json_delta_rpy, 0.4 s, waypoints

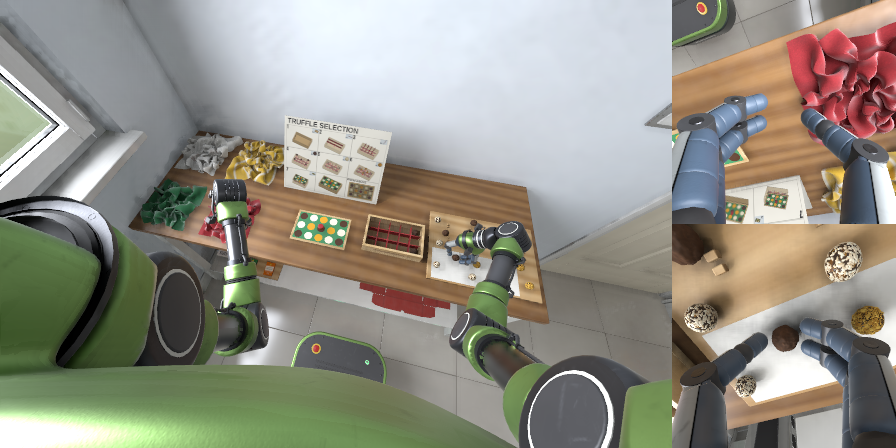R 552 -340 833, 0 0 -100, -29 -96 0, 31, tips 0 -24 145, 12 23 146, -12 23 147. L 452 450 943, 0 0 -100, 39 92 0, 32, tips 0 25 145, 12 -24 146, -12 -24 147. Base. Camera 98 15 1709, 48 12 -87, 23 -97 0

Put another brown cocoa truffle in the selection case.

{"right": {"position": {"x": 0.0, "y": 0.1, "z": 0.0}, "grip": 0.13, "thumb": {"thumb_x": 0.0, "thumb_y": 7.9, "thumb_z": 0.0}, "index": {"index_x": 0.0, "index_y": -6.5, "index_z": 0.0}, "middle": {"middle_x": 0.0, "middle_y": -7.7, "middle_z": 0.0}}, "left": {"position": {"x": 0.0, "y": 0.1, "z": -0.1}, "thumb": {"thumb_x": 0.0, "thumb_y": 0.2, "thumb_z": 0.0}, "index": {"index_x": 0.0, "index_y": 0.6, "index_z": -0.1}, "middle": {"middle_x": 0.0, "middle_y": -0.3, "middle_z": 0.1}}, "base": {"forward": -0.1, "left": 0.1, "turn_left": 0.0}}
